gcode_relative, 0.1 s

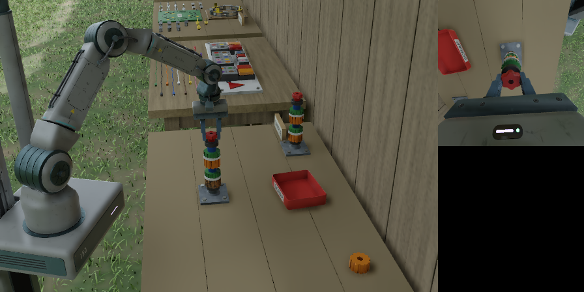R 383 476 233, 1 1 -100, -94 -33 -1, 37. Base. Camera 787 -1048 1006, -21 86 -46, 97 23 -3

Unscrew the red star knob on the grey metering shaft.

G91 G1 X0.0 Y0.0 Z0.0 A0.0 B0.0 C0.0 S1.4
